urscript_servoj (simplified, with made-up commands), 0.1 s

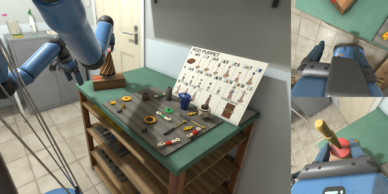R joints -33 40 72 12 -72 163, 655 209 237, 43 52 -74, 77 -64 0, 62. L joints 4 -7 126 3 -105 -9, 425 232 107, 25 -3 -97, -9 -100 0, 94. Torso joints 673. Base. Camera -197 -653 520, 74 50 -45, 56 -83 0
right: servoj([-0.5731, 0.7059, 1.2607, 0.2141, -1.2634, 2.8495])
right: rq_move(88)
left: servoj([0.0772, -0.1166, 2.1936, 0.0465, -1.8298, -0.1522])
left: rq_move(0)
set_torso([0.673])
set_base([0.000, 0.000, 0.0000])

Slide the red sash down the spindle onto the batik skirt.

right: servoj([-0.5728, 0.7058, 1.2494, 0.2153, -1.2534, 2.8472])
right: rq_move(115)
left: servoj([0.0775, -0.1154, 2.1918, 0.0467, -1.8298, -0.1525])
set_base([0.000, 0.000, 0.0001])
